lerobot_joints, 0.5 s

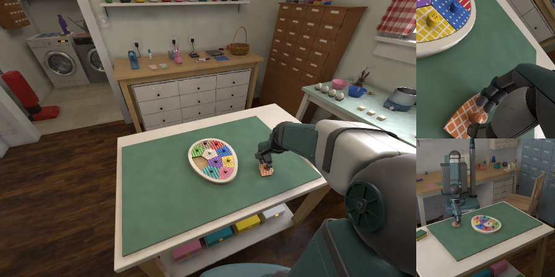R joints 9 -1 126 27 -20, 477 -61 43, -15 -18 -97, 98 12 -17, 26, tips 15 25 124, 24 67 125, 7 67 125. Torso joints 474. Base. Camera 24 173 574, 75 0 -66, 0 -100 0
{"j1.pos": 8.7, "j2.pos": -1.5, "j3.pos": 126.0, "j4.pos": 26.9, "j5.pos": -19.9, "grip.pos": 28, "thumb_x.pos": 15.0, "thumb_y.pos": 25.5, "thumb_z.pos": 124.3, "index_x.pos": 23.8, "index_y.pos": 66.9, "index_z.pos": 125.1, "middle_x.pos": 6.8, "middle_y.pos": 67.0, "middle_z.pos": 125.0, "t1.pos": 473.6, "forward.pos": 0.0, "left.pos": 0.0, "turn_left.pos": 0.0}

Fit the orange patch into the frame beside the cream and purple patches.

{"j1.pos": 10.8, "j2.pos": -3.1, "j3.pos": 130.1, "j4.pos": 21.0, "j5.pos": -0.3, "grip.pos": 27, "thumb_x.pos": 15.0, "thumb_y.pos": 25.8, "thumb_z.pos": 124.3, "index_x.pos": 24.2, "index_y.pos": 67.7, "index_z.pos": 125.5, "middle_x.pos": 6.8, "middle_y.pos": 66.9, "middle_z.pos": 125.0, "t1.pos": 473.6, "forward.pos": -0.1, "left.pos": 0.0, "turn_left.pos": 0.0}
